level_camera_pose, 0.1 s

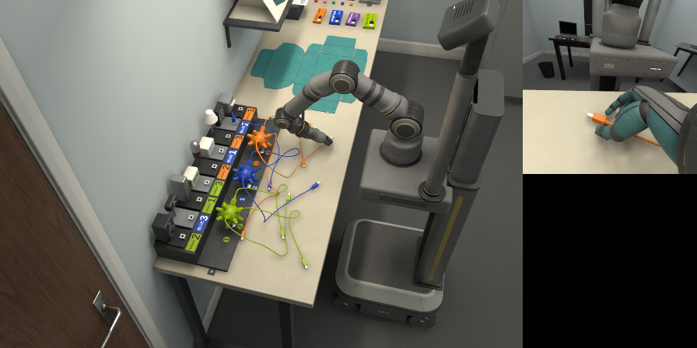R 153 1473 1388, 42 80 44, 72 0 -69, 14, tips 12 21 105, 13 58 105, 5 36 62. Base. Camera 1491, -5 77 64, 100 7 0
R538868597542580544572500431014t500500500i500500500m500500500 B500500500

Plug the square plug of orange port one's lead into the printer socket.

R539870598541580544572500431014
